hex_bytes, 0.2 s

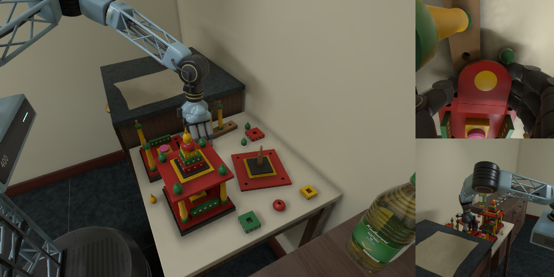R -92 561 675, -10 99 -10, 50 -4 -87, 82, tips 0 -53 176, 30 44 178, 0 52 178, -30 50 178. Base. Camera 1364, -4 63 77, 100 7 0

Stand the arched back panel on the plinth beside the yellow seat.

7FA8007D08008008008FC80080F802800800800800800800800800800800800800
